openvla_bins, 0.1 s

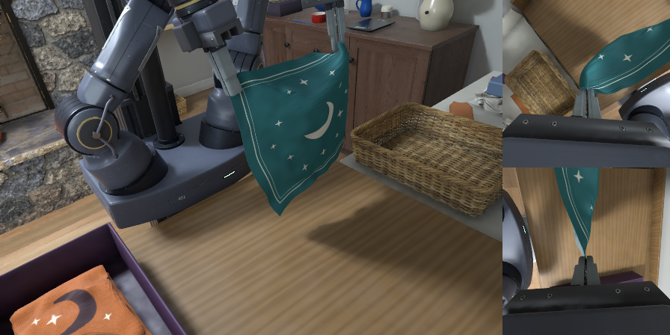R -31 -128 578, 36 81 47, 56 21 -80, 2. L 163 -232 687, 22 89 39, -97 15 20, 2. Base. Camera 558, -10 -83 -55

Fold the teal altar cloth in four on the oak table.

128 127 128 128 128 128 0 128 127 129 130 129 129 5 128 128 128
